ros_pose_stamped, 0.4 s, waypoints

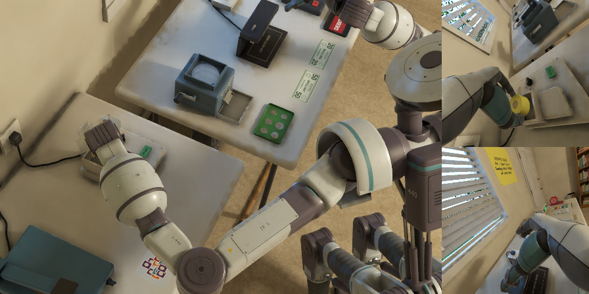R 764 55 345, 54 65 -53, 82 -56 14, 119, tips 21 -14 152, 30 130 154, 6 130 155. L 493 774 127, 15 27 -95, -89 46 -1, 31, tips 21 -23 153, 22 -93 154, 8 -56 78. Camera -567 940 1677, 51 -27 -82, -35 -93 9
right_pose: {position: {x: 0.7643, y: 0.0552, z: 0.3454}, orientation: {x: -0.759, y: -0.437, z: -0.451, w: 0.171}}
right_gripper: {position: 0.1190}
right_thumb: {thumb_x: 0.0213, thumb_y: -0.0136, thumb_z: 0.1519}
right_index: {index_x: 0.0299, index_y: 0.1296, index_z: 0.1536}
right_middle: {middle_x: 0.0058, middle_y: 0.1303, middle_z: 0.1545}
left_pose: {position: {x: 0.4933, y: 0.7738, z: 0.1272}, orientation: {x: -0.515, y: 0.843, z: 0.079, w: 0.135}}
left_gripper: {position: 0.0309}
left_thumb: {thumb_x: 0.0211, thumb_y: -0.0230, thumb_z: 0.1532}
left_index: {index_x: 0.0216, index_y: -0.0927, index_z: 0.1543}
left_middle: {middle_x: 0.0084, middle_y: -0.0559, middle_z: 0.0783}

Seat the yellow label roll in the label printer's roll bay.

right_pose: {position: {x: 0.7641, y: 0.0551, z: 0.3456}, orientation: {x: -0.758, y: -0.437, z: -0.452, w: 0.171}}
right_thumb: {thumb_x: 0.0212, thumb_y: -0.0135, thumb_z: 0.1519}
left_pose: {position: {x: 0.4933, y: 0.7740, z: 0.1083}, orientation: {x: -0.515, y: 0.843, z: 0.079, w: 0.136}}
left_gripper: {position: 0.0160}
left_thumb: {thumb_x: 0.0216, thumb_y: -0.0323, thumb_z: 0.1521}
left_index: {index_x: 0.0220, index_y: -0.0839, index_z: 0.1532}
left_middle: {middle_x: 0.0084, middle_y: -0.0559, middle_z: 0.0782}
